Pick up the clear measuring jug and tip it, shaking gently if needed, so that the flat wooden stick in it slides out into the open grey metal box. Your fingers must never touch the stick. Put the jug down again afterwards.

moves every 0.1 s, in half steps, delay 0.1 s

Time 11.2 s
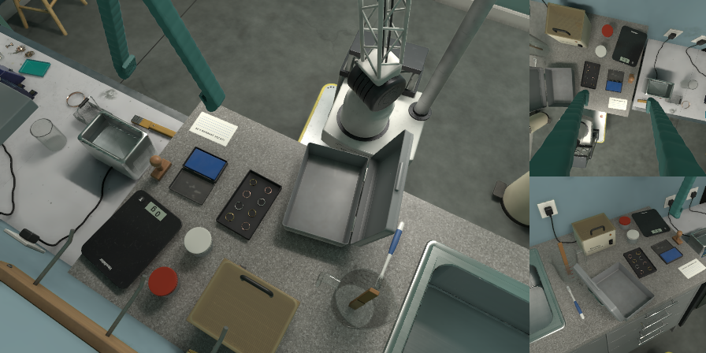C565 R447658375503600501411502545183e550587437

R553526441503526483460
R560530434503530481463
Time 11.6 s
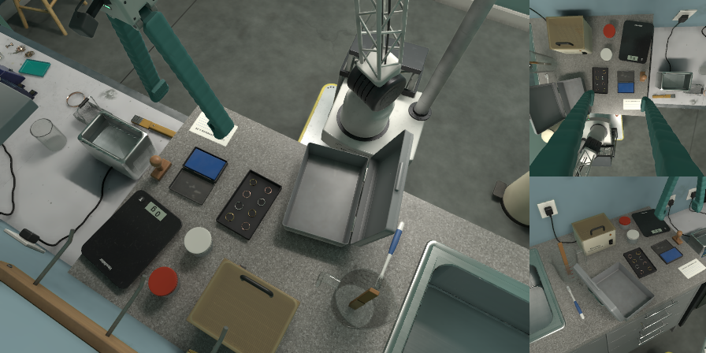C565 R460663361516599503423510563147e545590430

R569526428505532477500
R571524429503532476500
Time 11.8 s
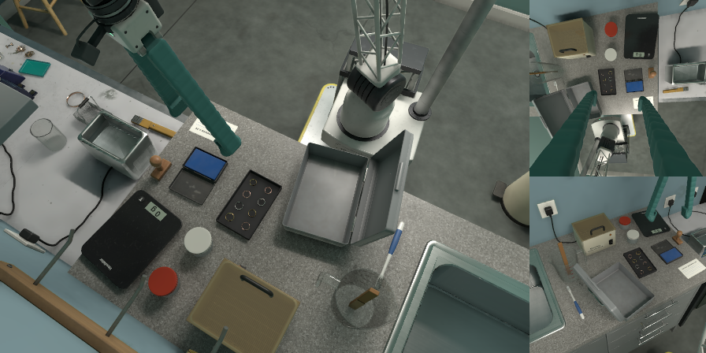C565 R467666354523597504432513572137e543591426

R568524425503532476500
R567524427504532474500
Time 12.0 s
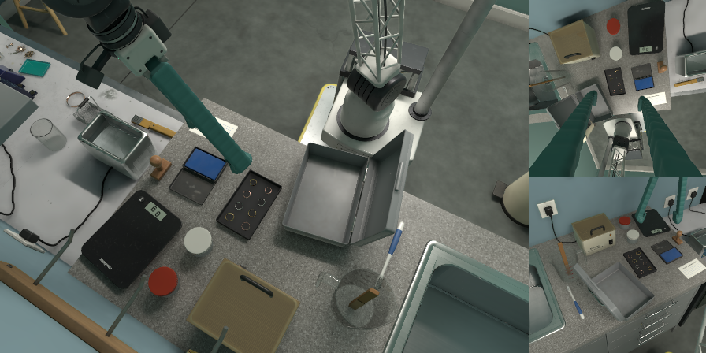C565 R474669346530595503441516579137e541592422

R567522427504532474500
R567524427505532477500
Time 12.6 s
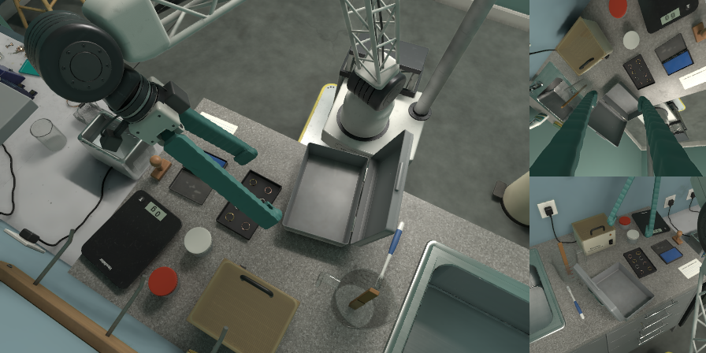C565 R495677323551586497475518595137e536596413

R559528426506534475500
R560528424505532477500
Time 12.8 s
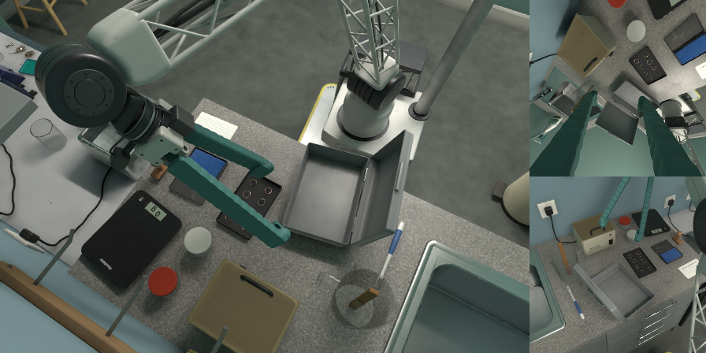C565 R501680316558581493488517598137e535597411

R555532424507532478500
R554532425507534478500
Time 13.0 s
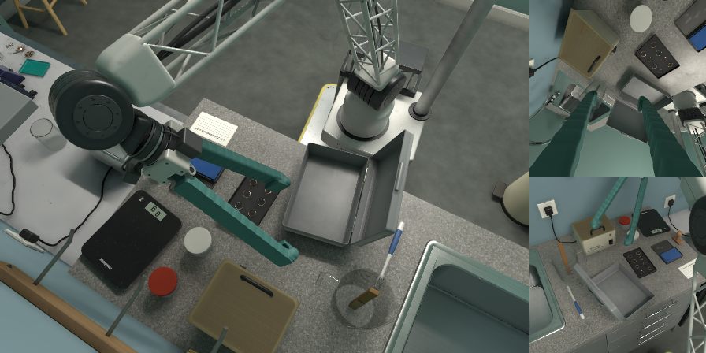C565 R507683308563577489500514599137e534598408

R551534423508534476500
R548536424508534476500
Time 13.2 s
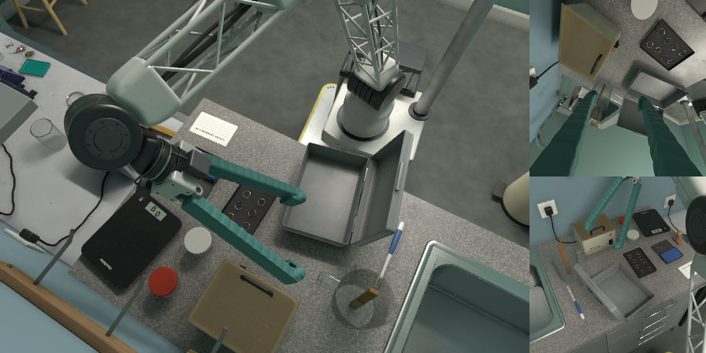C565 R513686300567572484513509599137e533599406

R542536430506530480500
R535530441503526483500
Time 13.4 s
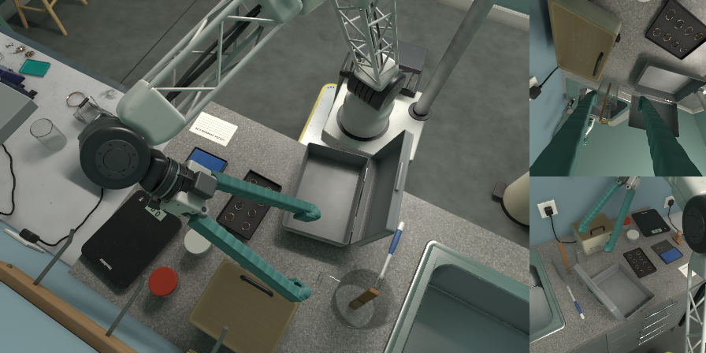C565 R518691292571568480524505597137e533600404

R524524454503522488500
R517520466504516490500
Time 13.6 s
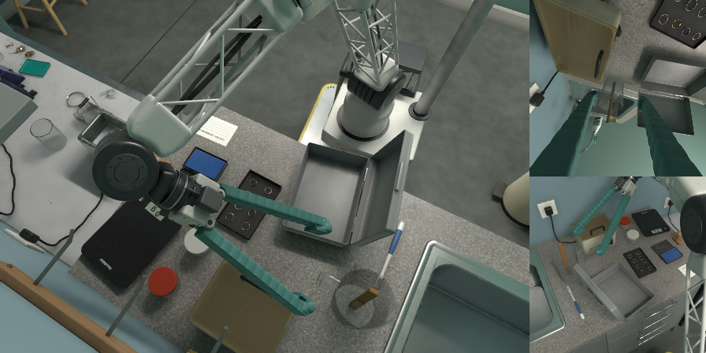C565 R521693287572565475531501595137e533600404

R510512480502510494500
R504504490
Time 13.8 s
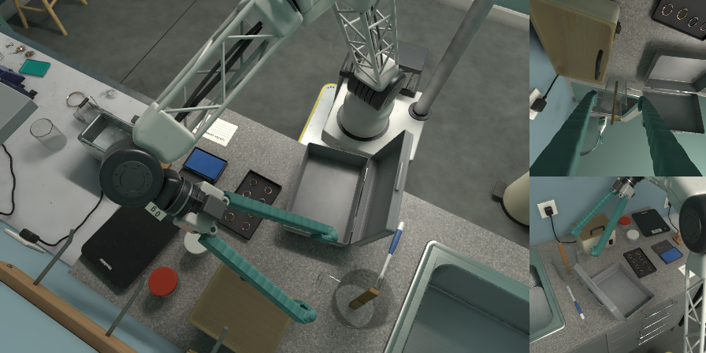C565 R522695285573563474534499594137e532601403

hold
hold
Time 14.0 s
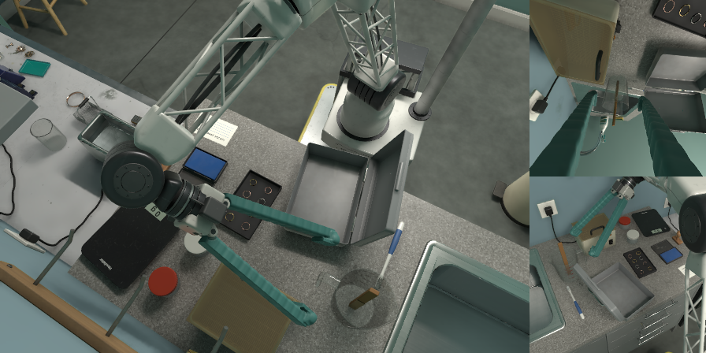C565 R522695284573563473535500594137e533601403

hold
R515514495
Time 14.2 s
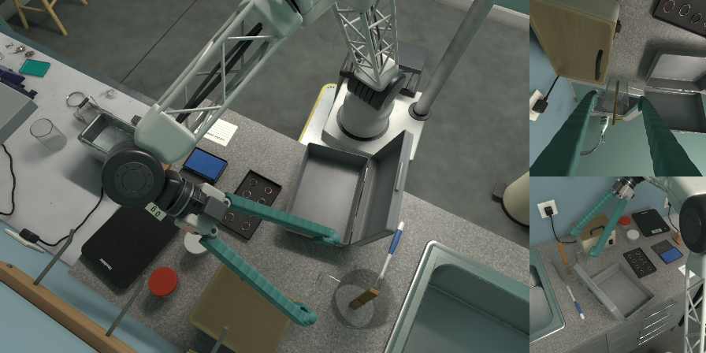C565 R522695285573563473535500594137e533601403

R532530487
R553546476500498500500
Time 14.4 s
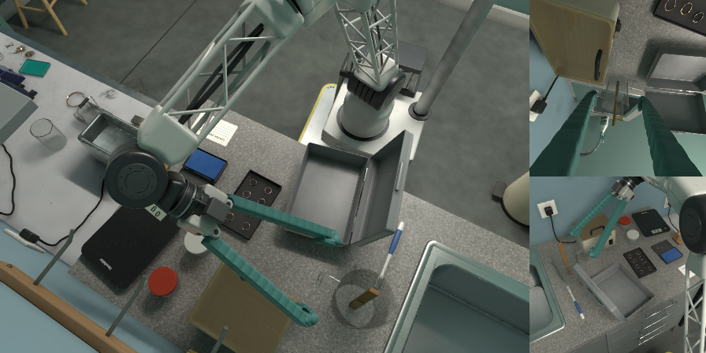C565 R525698283573563473535500594137e534600403

R563556471
R571562469
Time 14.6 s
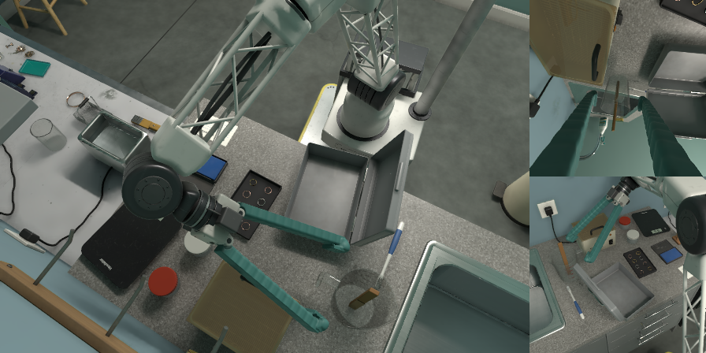C565 R532704280573563474534500594137e536600401

R569560473
R559552478
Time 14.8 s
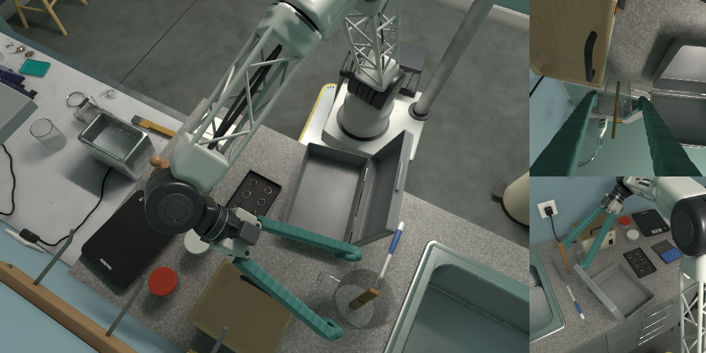C565 R539710277574562474534500594137e538600399

R546540484
R532526490
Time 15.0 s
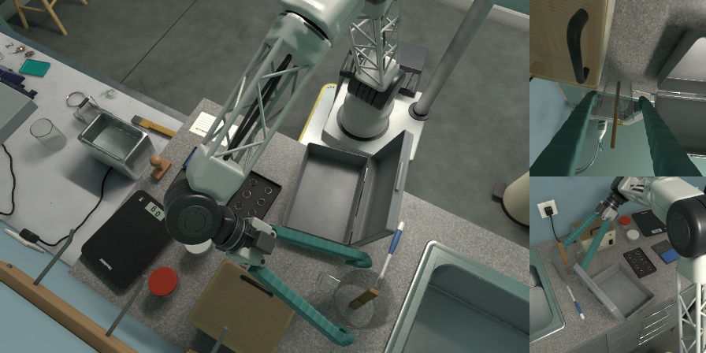C565 R544715275574562474534500594137e540600398

R523518493
R509508496
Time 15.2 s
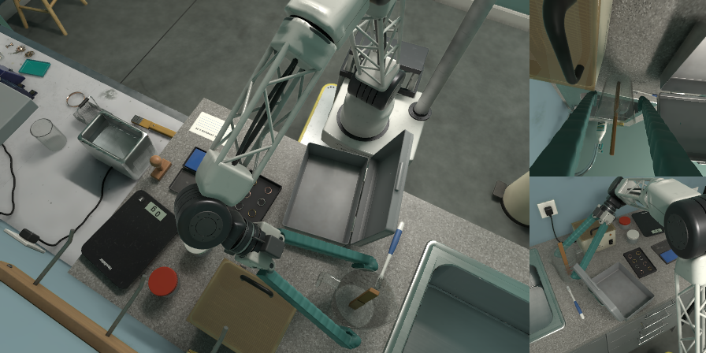C565 R547717275573563473534500594137e541600397

hold
hold
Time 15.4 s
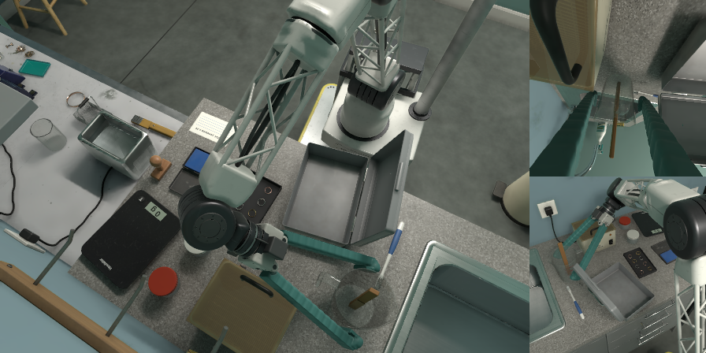C565 R547717275573563473534500594137e541600397

R500500500500500500466
hold
hold
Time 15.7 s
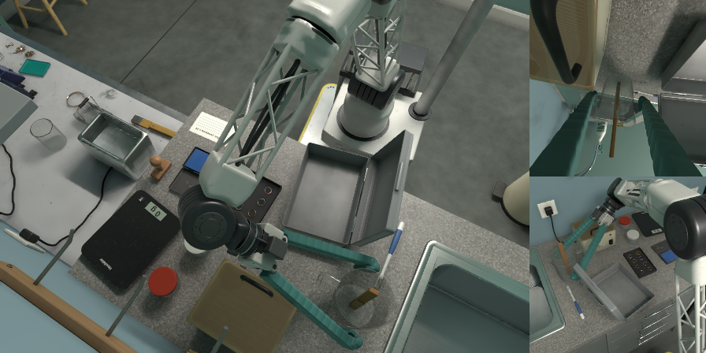C565 R547717275573563473534500594137e541600397

hold
hold
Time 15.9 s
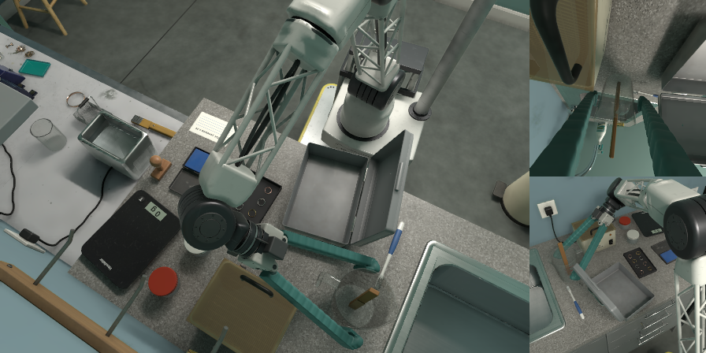C565 R547717275573563473534500594128e541600397

hold
hold
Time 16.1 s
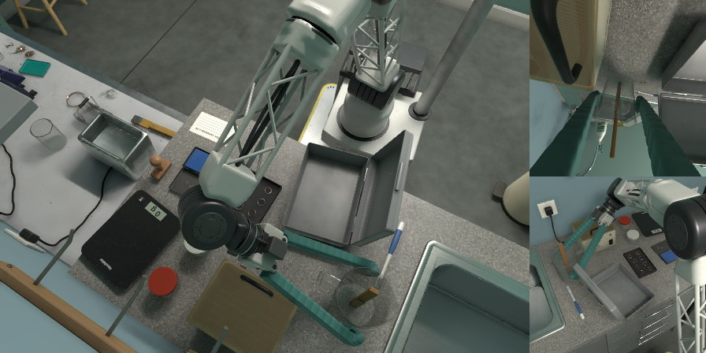C565 R547717275573563473534500594120e541600397

hold
hold
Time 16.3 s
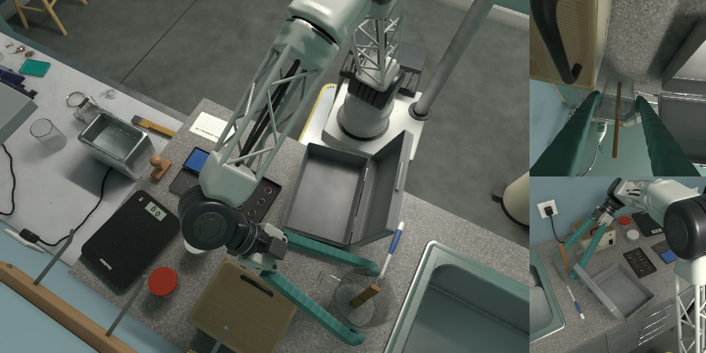C565 R547717275573563473534500594119e541600397

hold
R500492500
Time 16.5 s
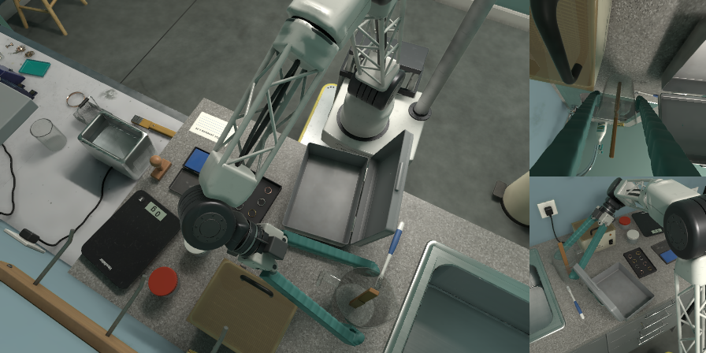C565 R547717275573563473534500594119e541600397

R500478500
R497458498499498502500
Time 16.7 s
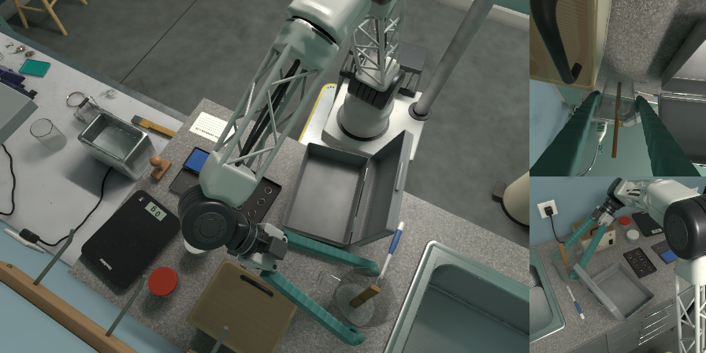C565 R547716275573563473534500594119e541600398

R493442496495500504500
R490428496490498508500
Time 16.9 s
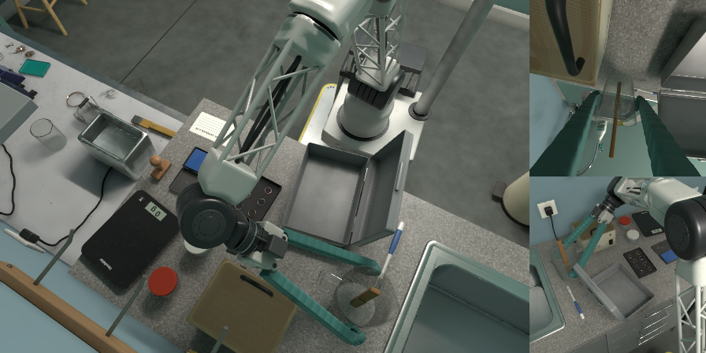C565 R547711274573563474534501594119e542599399

R490422501482494514500
R489432503478492517500
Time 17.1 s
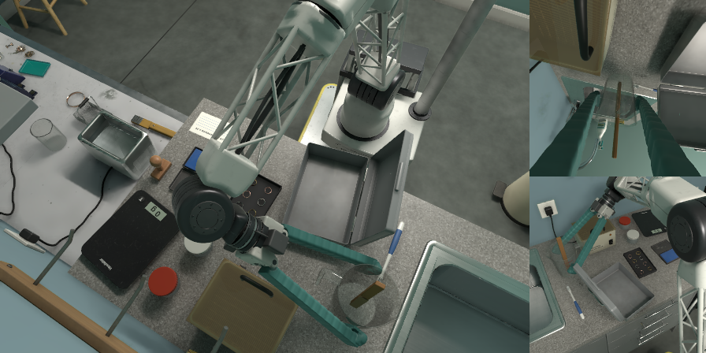C565 R546703274571565472533506594119e546596404

R491452504480492513500
R493472503489494507500
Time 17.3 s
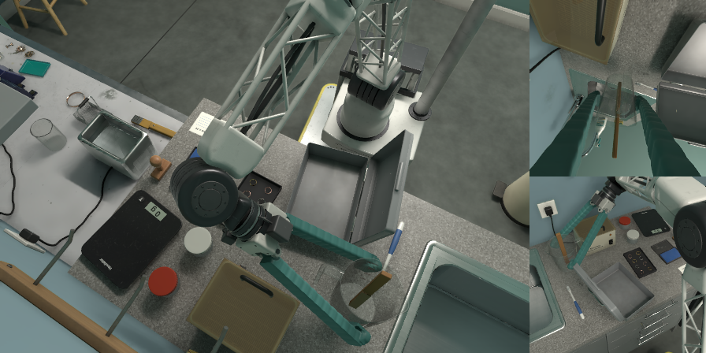C565 R545697274567567468529516594119e549594408

R497488501496498502500
hold
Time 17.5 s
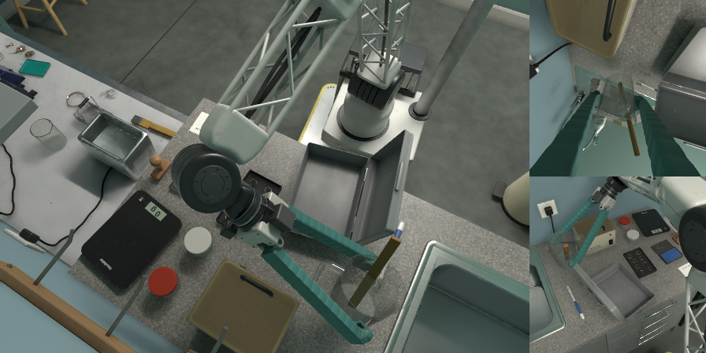C565 R544695275567567467527519594119e549594409

hold
hold
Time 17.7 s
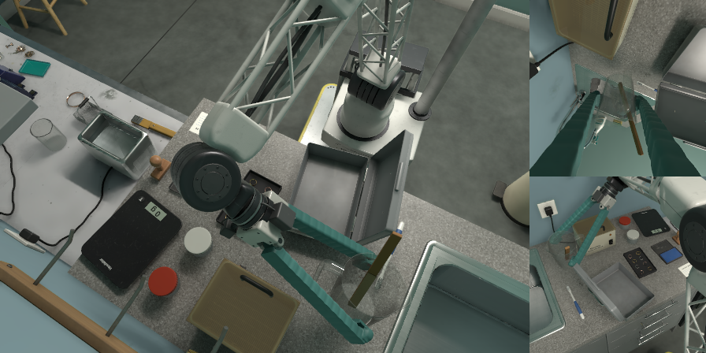C565 R544695274567567467527519594119e549594409

R496488502494496506500
R490478505488492511500
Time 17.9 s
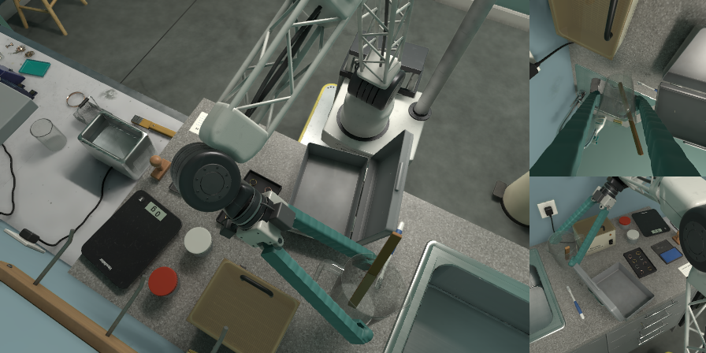C565 R544695274567567467527520594119e550594409

R483466513482488517500
R476464516477486518500
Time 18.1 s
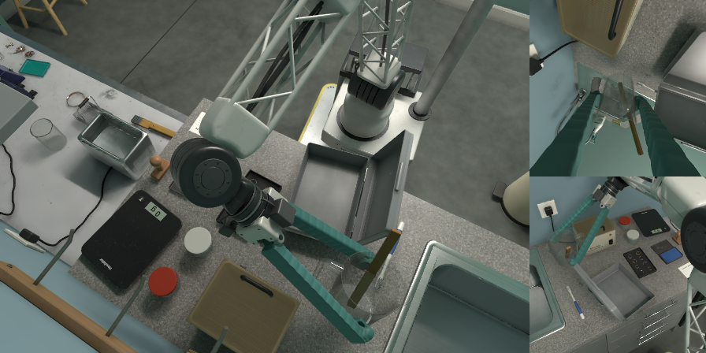C565 R543692275564568466522526594119e551592412

R471464524476482520500
R466470528476482520500
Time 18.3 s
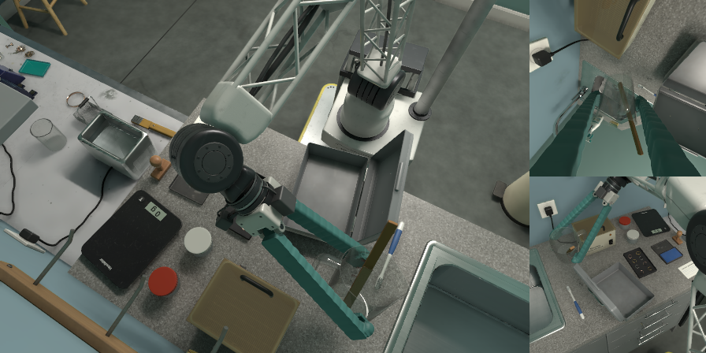C565 R540688277562569463515536592119e553591417

R465476533477480521500
R464478539476480523500
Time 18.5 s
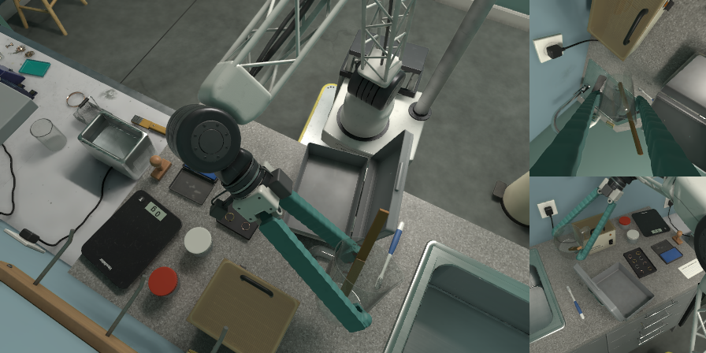C565 R536685280559570461506545589119e555589421

R463486543476478523500
R464492550477478521500
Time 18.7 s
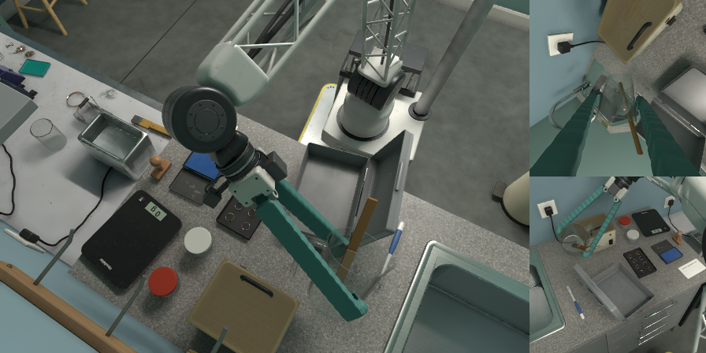C565 R532683284557571459495553585119e557588425

R465500556478480519500
R469504561477480521500
